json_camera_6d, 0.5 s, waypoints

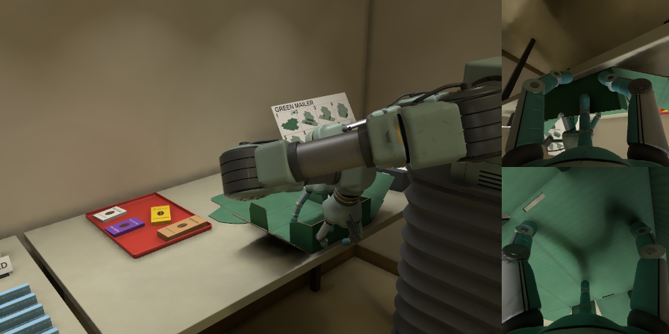R 207 150 1279, 3 95 32, -33 32 -89, 142, tips 0 -83 146, 68 40 148, -71 40 146. L 210 176 1092, -6 72 70, -79 40 -47, 43, tips 0 31 146, 27 -15 147, -23 -15 146. Base. Camera 1367, -3 -94 -33
{"right": {"position": [0.207, 0.150, 1.279], "rotation": [0.945, 0.077, -0.318, -0.326, 0.316, -0.891], "gripper": 0.142, "thumb": [0.000, -0.083, 0.146], "index": [0.068, 0.040, 0.148], "middle": [-0.071, 0.040, 0.146]}, "left": {"position": [0.210, 0.176, 1.092], "rotation": [0.614, 0.575, -0.540, -0.787, 0.396, -0.473], "gripper": 0.043, "thumb": [0.000, 0.031, 0.146], "index": [0.027, -0.015, 0.147], "middle": [-0.023, -0.015, 0.146]}, "base": [0.000, 0.000, 0.000]}

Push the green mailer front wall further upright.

{"right": {"position": [0.210, 0.159, 1.283], "rotation": [0.946, 0.083, -0.313, -0.322, 0.326, -0.889], "gripper": 0.131, "thumb": [0.000, -0.080, 0.147], "index": [0.062, 0.036, 0.150], "middle": [-0.067, 0.036, 0.148]}, "left": {"position": [0.194, 0.109, 1.051], "rotation": [0.626, 0.523, -0.578, -0.778, 0.379, -0.501], "gripper": 0.049, "thumb": [0.000, 0.031, 0.146], "index": [0.027, -0.015, 0.147], "middle": [-0.030, -0.016, 0.147]}, "base": [0.000, 0.000, 0.000]}
